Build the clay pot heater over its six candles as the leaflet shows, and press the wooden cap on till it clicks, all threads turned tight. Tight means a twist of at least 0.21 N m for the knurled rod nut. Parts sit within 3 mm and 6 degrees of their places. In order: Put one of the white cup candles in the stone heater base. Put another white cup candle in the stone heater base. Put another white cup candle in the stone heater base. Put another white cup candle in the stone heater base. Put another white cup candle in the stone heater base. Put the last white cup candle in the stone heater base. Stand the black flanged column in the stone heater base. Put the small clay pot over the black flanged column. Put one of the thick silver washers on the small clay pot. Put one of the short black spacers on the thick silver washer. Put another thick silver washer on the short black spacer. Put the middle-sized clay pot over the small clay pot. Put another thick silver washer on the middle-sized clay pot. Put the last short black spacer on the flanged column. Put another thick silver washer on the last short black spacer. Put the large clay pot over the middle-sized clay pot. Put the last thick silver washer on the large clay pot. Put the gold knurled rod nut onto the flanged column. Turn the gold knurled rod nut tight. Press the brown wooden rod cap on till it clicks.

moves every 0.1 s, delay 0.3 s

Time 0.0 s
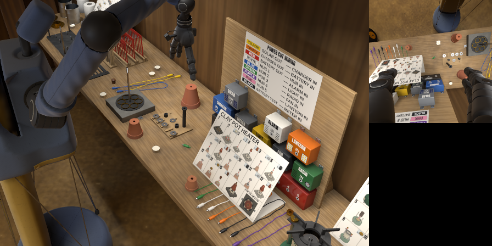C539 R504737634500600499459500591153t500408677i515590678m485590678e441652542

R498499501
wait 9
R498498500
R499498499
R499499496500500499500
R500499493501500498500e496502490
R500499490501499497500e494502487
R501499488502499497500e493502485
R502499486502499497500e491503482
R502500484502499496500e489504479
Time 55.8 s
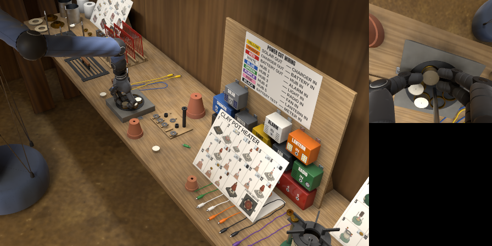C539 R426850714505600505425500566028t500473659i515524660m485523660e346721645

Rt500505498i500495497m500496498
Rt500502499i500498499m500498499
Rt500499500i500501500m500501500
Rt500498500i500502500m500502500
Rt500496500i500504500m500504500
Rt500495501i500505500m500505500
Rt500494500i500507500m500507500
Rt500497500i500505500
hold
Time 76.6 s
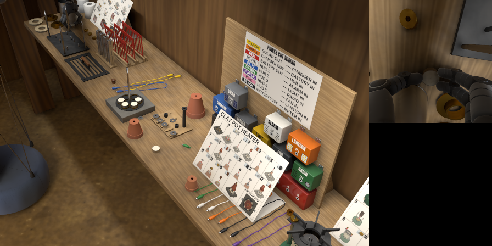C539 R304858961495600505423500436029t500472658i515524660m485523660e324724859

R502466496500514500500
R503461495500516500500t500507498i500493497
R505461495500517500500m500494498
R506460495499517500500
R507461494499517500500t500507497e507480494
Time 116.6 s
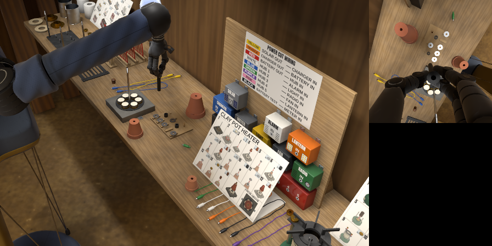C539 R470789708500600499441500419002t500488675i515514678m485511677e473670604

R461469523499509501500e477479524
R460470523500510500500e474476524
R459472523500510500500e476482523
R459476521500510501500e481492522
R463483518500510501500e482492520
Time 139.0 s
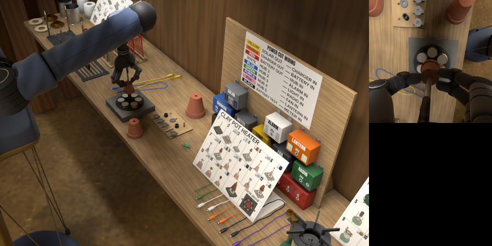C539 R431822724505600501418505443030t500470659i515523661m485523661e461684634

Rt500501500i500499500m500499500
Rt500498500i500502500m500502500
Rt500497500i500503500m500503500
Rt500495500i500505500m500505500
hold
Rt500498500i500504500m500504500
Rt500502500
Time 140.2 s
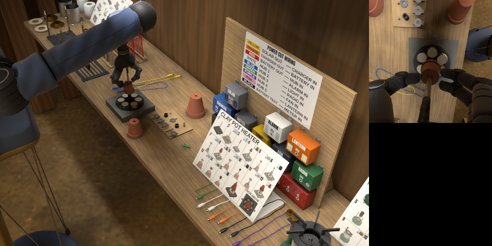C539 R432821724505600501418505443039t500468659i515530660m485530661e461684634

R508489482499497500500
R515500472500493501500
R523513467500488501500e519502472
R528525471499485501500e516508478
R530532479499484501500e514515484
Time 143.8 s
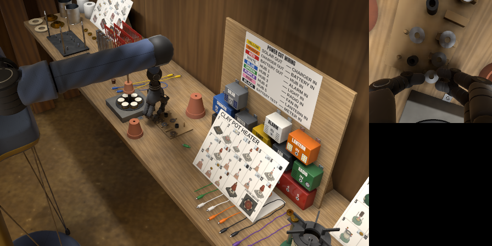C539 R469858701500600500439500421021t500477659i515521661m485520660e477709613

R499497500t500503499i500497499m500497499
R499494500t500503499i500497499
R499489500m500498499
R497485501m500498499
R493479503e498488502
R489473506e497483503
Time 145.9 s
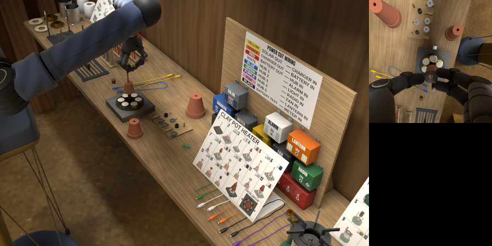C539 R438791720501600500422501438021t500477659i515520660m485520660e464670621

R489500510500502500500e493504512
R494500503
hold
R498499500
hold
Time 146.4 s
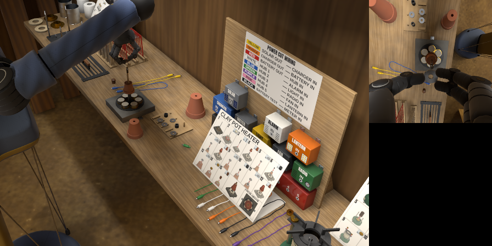C539 R431790727500600500418500443021t500477659i515520660m485520660e459670628

hold
hold
hold
hold
hold
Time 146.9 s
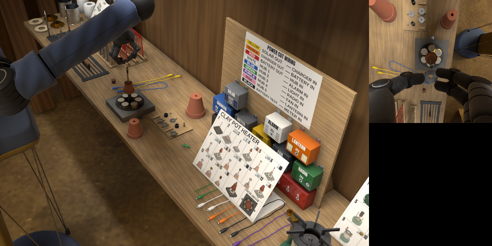C539 R430790727500600500418500443021t500477659i515520660m485520660e459670628

R501505495
R504510491
R503511493
R500510498
R498508500
R498506501
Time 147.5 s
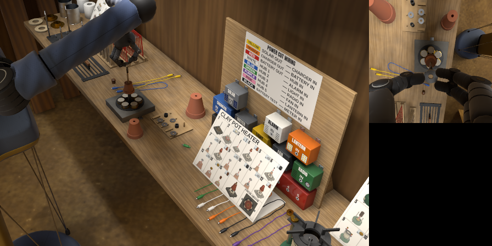C539 R432794725500600500418500443021t500477659i515520660m485520660e462672627

R498505501
R499506500
R499504499
hold
hold
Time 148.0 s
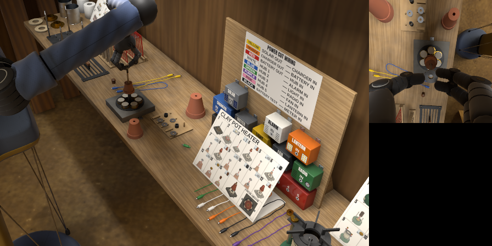C539 R432798725500600500418500443021t500477659i515520660m485520660e462675628

R498499501
R498500501
R498507500
R499515500
R499526500
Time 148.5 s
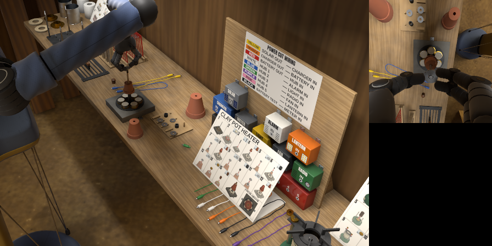C539 R432799725500600500418500443021t500477659i515520660m485520660e462675628

R499533500
R498538500e501524509
R498535500
R498523500
R498510500
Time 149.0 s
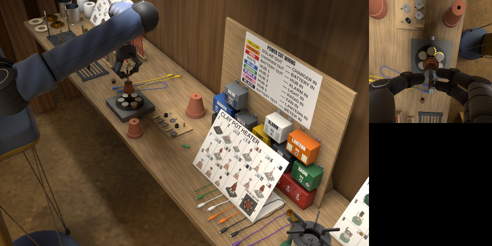C539 R432814725500600499418499443021t500477659i515520660m485520660e463685631

hold
hold
hold
R499500501
Ri500498500
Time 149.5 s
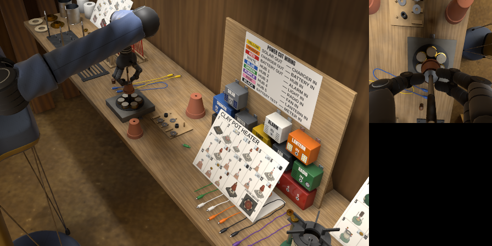C539 R432820725500600500418500443021t500477659i515520660m485520660e463689632

Rt500501500i500499500m500499500
Rt500499500i500501500m500501500
Rt500497500i500502500m500502500
Rt500496500i500504500m500504500
Rt500496500i500505500m500504500
Rt500498500
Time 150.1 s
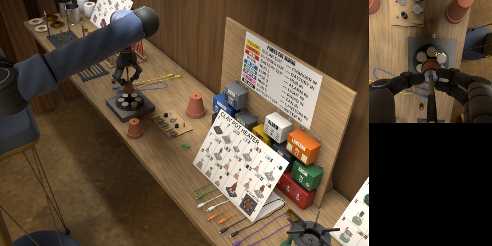C539 R432821725500600500418500443021t500477658i515520660m485520660e463689632

Ri500503500m500502500
Ri500502500
hold
R498498500
R498495500i500500501
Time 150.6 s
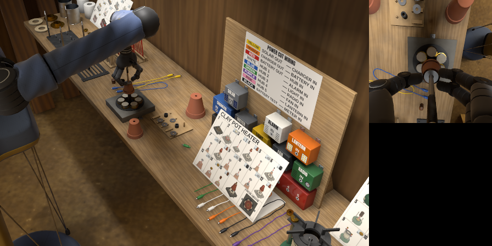C539 R432821725500600500418500443030t500472658i515525660m485524660e463689632

R499492500m500501500
R499488500i500499500
R498486499500501500500i500500499
R499488492500504500500
R501491485500509500500
R504495480500514500500
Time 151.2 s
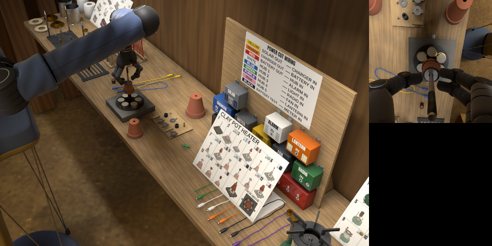C539 R432817725500600500418500443031t500472658i515525661m485525660e464686631

R508497478500517500500
R510499480500518500500
R510501482499519500500e511507484
R511503485499519500500e509507487
R511505487499518500500e509509487
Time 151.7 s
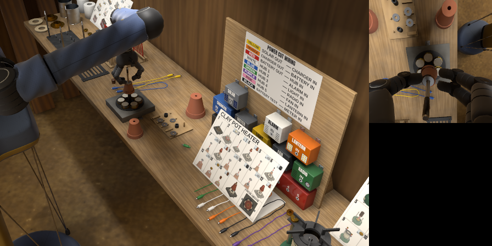C539 R435814715500600501407500463031t500472658i515526660m485525660e470687620

R513506488500518500500e509511487
R514507489500519500500
R515507490500519500500
R515509491500519500500
R514510493500519499500
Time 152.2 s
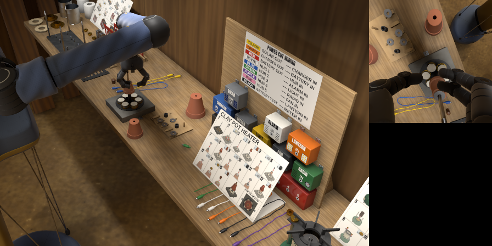C539 R442817708500600500400500498031t500472658i515526660m485525660e475691613

R514510494500518499500
R514510495500518500500
R516511495500519500500
R517512495500519500500e504513494
R516513496500518500500
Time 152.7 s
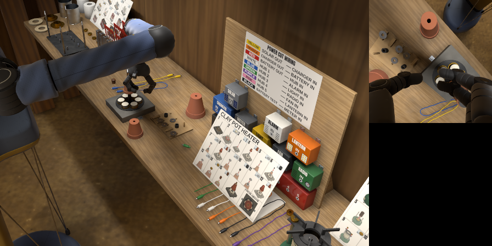C539 R451823703500600500405500532031t500472658i515526660m485525660e479698607

R516513498500518499500
R517514498500519499500
R518515499500519499500
R519516499500519500500
R520517501501519500500
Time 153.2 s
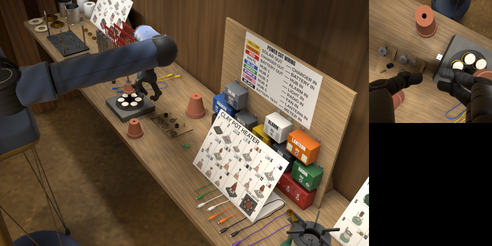C539 R461830701500600500423500563031t500472658i515526660m485525660e481706603

R520518501501518499500
R520518502500518499500e500516504
R520518504500517499500
R518516505500514499500
R515513504501511499500
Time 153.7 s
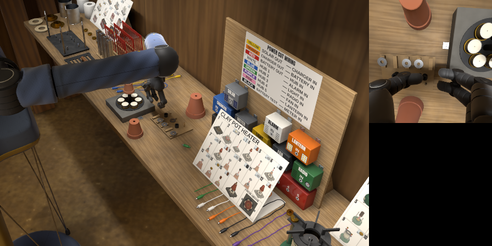C539 R472840701500600500450500586031t500472658i515526660m485525660e482715602

R511509502501507499500
R507506501500504499500
R502502501500502500500
R499500501
hold
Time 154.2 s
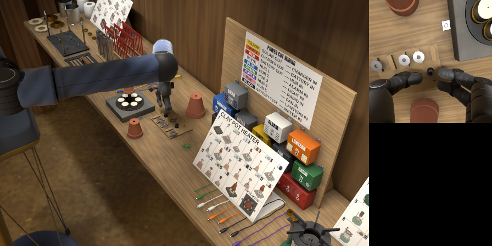C539 R481848703500600500469500595031t500472658i515526660m485525660e482721604

hold
hold
hold
R499498500
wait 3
R499509499t500501500m500499500
R499519498t500503499i500498499m500498499
R498521498t500501500i500499500m500499500
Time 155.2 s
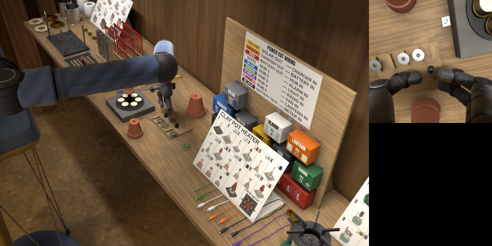C539 R482848703500600500470500595031t500472658i515526660m485525660e482721604

R498516500t500502499i500498499m500498499
R498511500t500502500i500498500
R498507500t500501501i500499501m500499501
R498503500t500501500m500499500
Rt500500501m500500501
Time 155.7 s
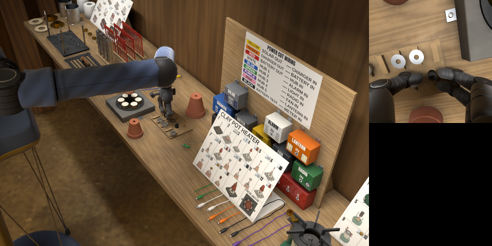C539 R482858703499600499470500595027t500475658i515524659m485523659e481727605

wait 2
Rt500505500i500495500m500495500
hold
Ri500495500m500495500
Rt500503500i500495500m500495500
Rt500503500i500495500m500495500
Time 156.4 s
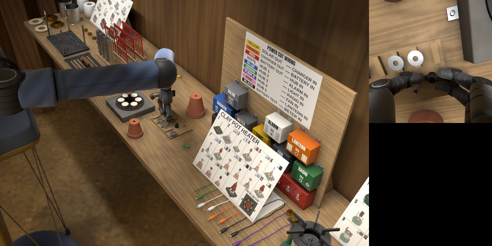C539 R482859703500600500470500595021t500478659i515522660m485521660e481728605

Rt500503500i500495500m500495500
Rt500499500i500495500m500499500
Rt500500499i500499499m500499499
Rt500502498i500499499m500498499
Rt500504497m500497498
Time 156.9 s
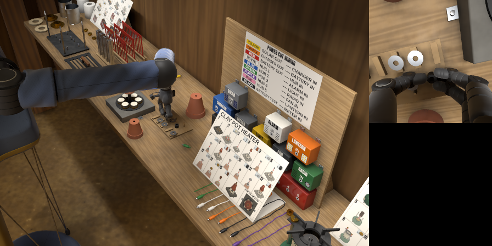C539 R482859703500600500470500595011t500482659i515515661m485515661e481728605

R499497500t500503498i500499499
R499495500t500504499i500498499m500497499e499496503
R499491501
R498489501
R498488500i500497499m500496498
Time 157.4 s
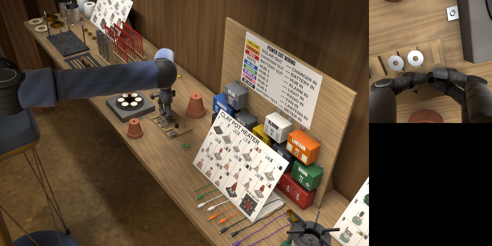C539 R482859703500600500470500595010t500482658i515514660m485515660e481727605

R498488500m500495498
R496486500500499500500
R492481501500495500500
R488474503500490500500
R483468504500486500500
